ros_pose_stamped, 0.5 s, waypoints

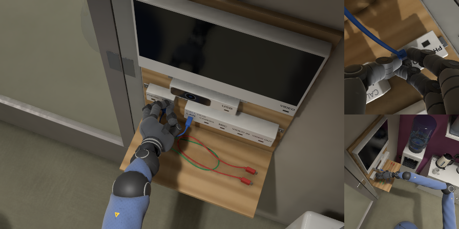R 841 395 181, 27 82 -50, -67 53 52, 0, tips 0 -11 174, 15 16 178, -15 -2 175. Base. Camera 804 -199 1398, 4 43 -90, 100 -8 1
pose: {position: {x: 0.8413, y: 0.3949, z: 0.1812}, orientation: {x: -0.260, y: 0.825, z: 0.407, w: 0.293}}
gripper: {position: 0.0000}
thumb: {thumb_x: 0.0000, thumb_y: -0.0111, thumb_z: 0.1744}
index: {index_x: 0.0152, index_y: 0.0158, index_z: 0.1777}
middle: {middle_x: -0.0152, middle_y: -0.0023, middle_z: 0.1746}
base: {forward: 0.0000, left: 0.0000, turn_left: 0.000}

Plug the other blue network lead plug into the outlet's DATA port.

pose: {position: {x: 0.8391, y: 0.3917, z: 0.1809}, orientation: {x: -0.259, y: 0.824, z: 0.407, w: 0.296}}
thumb: {thumb_x: 0.0000, thumb_y: -0.0032, thumb_z: 0.1716}
index: {index_x: 0.0152, index_y: 0.0071, index_z: 0.1752}
middle: {middle_x: -0.0152, middle_y: -0.0063, middle_z: 0.1726}
base: {forward: 0.0001, left: 0.0002, turn_left: 0.001}
